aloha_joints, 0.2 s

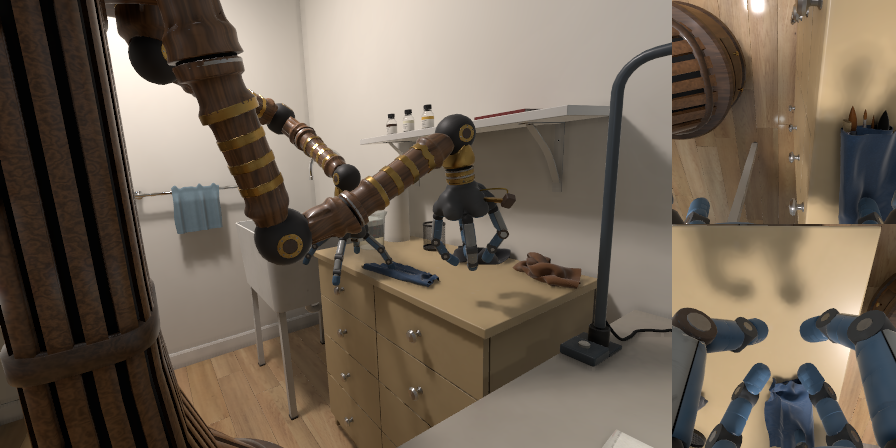R joints -34 15 44 110 -9 -110 -148, 635 -272 255, 17 0 -99, -69 71 -12, 48, tips 0 -34 178, 34 0 179, 0 34 178, -34 0 179. L joints 30 77 -126 106 65 -65 -48, 521 93 163, -2 7 -100, 71 70 3, 195, tips 0 137 159, 138 0 162, 0 -138 162, -138 0 162. Torso joints 463. Base. Camera 0 -781 494, 48 86 -18, 86 -50 -7
[0.518, 1.343, -2.198, 1.854, 1.141, -1.129, -0.844, 1.00, 0.000, 0.137, 0.159, 0.138, 0.000, 0.162, 0.000, -0.138, 0.162, -0.138, 0.000, 0.162, -0.600, 0.262, 0.771, 1.917, -0.162, -1.926, -2.592, 0.25, 0.000, -0.034, 0.178, 0.034, 0.000, 0.179, 0.000, 0.034, 0.178, -0.034, 0.000, 0.179, 0.463, 0.000, 0.000, 0.000]

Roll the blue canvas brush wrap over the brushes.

[0.514, 1.343, -2.195, 1.844, 1.148, -1.129, -0.853, 1.00, 0.000, 0.136, 0.159, 0.138, 0.000, 0.161, 0.000, -0.138, 0.161, -0.138, 0.001, 0.162, -0.600, 0.262, 0.771, 1.917, -0.162, -1.926, -2.592, 0.25, 0.000, -0.034, 0.178, 0.034, 0.000, 0.179, 0.000, 0.035, 0.179, -0.034, 0.001, 0.179, 0.463, 0.000, 0.000, 0.000]
